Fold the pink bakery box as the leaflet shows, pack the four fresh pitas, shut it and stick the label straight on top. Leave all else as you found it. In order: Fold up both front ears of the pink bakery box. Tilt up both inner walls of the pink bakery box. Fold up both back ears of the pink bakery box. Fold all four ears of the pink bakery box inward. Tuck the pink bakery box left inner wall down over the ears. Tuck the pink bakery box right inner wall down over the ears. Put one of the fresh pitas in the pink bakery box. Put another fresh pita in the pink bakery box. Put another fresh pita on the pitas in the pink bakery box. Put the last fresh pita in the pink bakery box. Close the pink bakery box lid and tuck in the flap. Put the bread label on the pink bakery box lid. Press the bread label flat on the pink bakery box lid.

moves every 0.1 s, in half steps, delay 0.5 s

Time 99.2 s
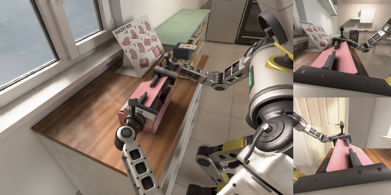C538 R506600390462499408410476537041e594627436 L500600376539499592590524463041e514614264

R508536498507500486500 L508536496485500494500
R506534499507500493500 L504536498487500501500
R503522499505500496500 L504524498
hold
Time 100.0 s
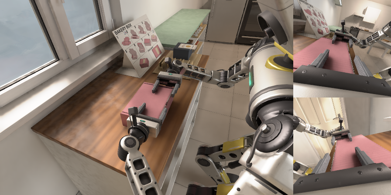C538 R512610392462509408408500539079e602626440 L503610370539510592592500461080e516611257

R490434537527540503494 L498480496492500502490
R489432560541544518500 L496468492483500508500
R486454582555540533483 L494468491471500511495
R482472594567536536500e529460536 L489470495464500514500
R481480596576532534482 L485474494463500516494
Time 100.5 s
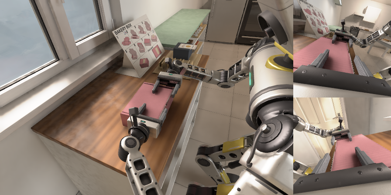C538 R512610392461510409408500540079e603626440 L503610370538510592592501461079e516611257

R482482599581528530500 L479478495463500516500
R488484600584524523489 L473480497463500516495
R495486600586524515500 L472484498463500516500
R502490600588522509494 L472486498466500515494
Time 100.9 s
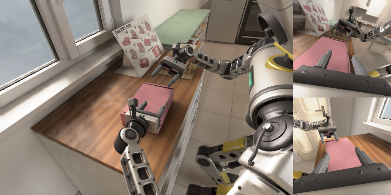C538 R509599404434527430425474561069e609617450 L502605369538523590592500461064e511603255

R509492600588522502500 L471488497466500515500
R514494601587522493500 L469490499463500516494
R515492599587520486500 L469490499463500516500
R518492599586518481500 L471490500464500517495
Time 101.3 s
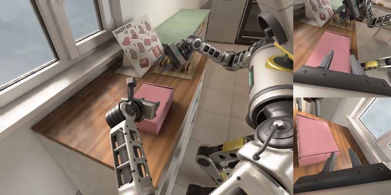C538 R506594425414540467449426544040e614608457 L498600368533551579592500461053e503592259

R531494591576500484500 L474490499468500515500
R544498581567480487500 L477492499471500511500
R552500574563472489500 L479492498472498513494e488460543
R546498565561472493500 L478492500475498512500
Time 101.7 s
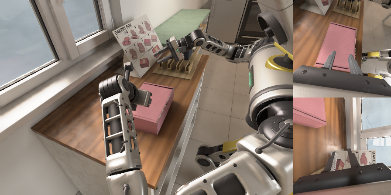C538 R507592447411545511454411496034e617599462 L492597367526574562592499462041e495583269

R542498560559474491500e554338481 L479492498476500510500
R544500556556476489500e537392474 L484496499480500508500
R549502552552480491500 L490498500488500507500
R550504544551482493500
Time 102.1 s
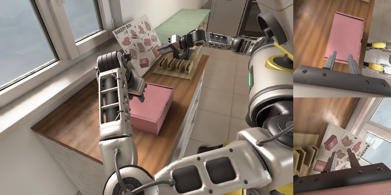C538 R513591467416540536446433449034e627587465 L486595367518589542592499462036e491575279

R550504541551484493500
R548506532546486493500
R544510520539488492500
R542510514535492495500
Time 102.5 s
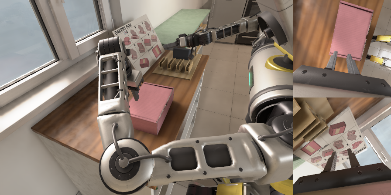C538 R523591480411529535456467416034e641556462 L482594367511596525593500462030e489568287

R540508512534492496500
R539508510534492496500
R541508511534492496500e530522477
R556512514544492491500e524484475
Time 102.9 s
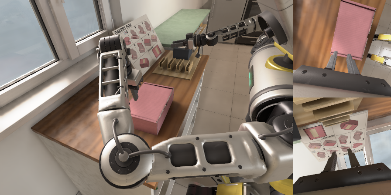C538 R533592489408522533467501406034e650555457 L481594367509597524593500462030e489567288

R575516517557490483500
R589516519567488475500
R599516521577488472500
R605522530584486472500e520476470
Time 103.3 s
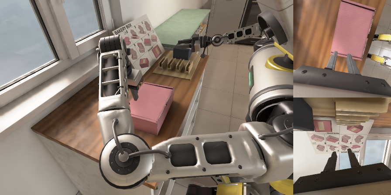C538 R542594492407516532473526407034e658561452 L481594367509597524593500462030e489567288

R598530547584486472500e512498486
R583538566578488473500e496514509
R559546584563490478500e480534533
R538542583546494485500e467536545
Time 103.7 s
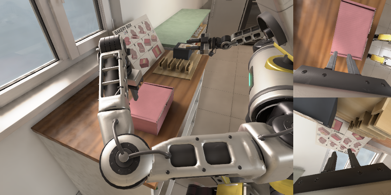C538 R558597495406514531484563424034e664554446 L481594367509597524593500462030e489567288

R516524552524496492500e477520528
R503508517507500497500
hold
hold
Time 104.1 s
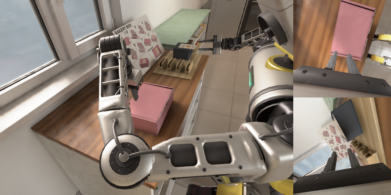C538 R578603505406514531506596474034e666552442 L481594367509597524593500462030e489567288

R473504508
R447508515500502500488
R446508516
R463504511500500500478
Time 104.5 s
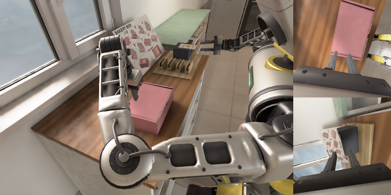C538 R583608517406514530514599496034e661558449 L481594367509597524593500462030e489568288

R482502505
hold
hold
R497502501
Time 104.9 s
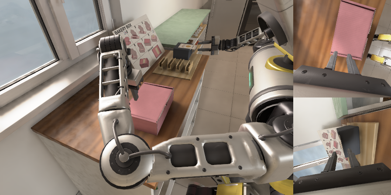C538 R578609518406514531513599496022e659559451 L481594367509597524593500462030e489567288

R497492501
R497480501
R496462502
R491448499e515486486
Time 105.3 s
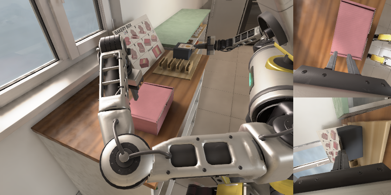C538 R573609520406514531513599496000e657560453 L481594367509597524593500462030e489567288

R471438478
R445438456
R421460442 L500500500
R410482437
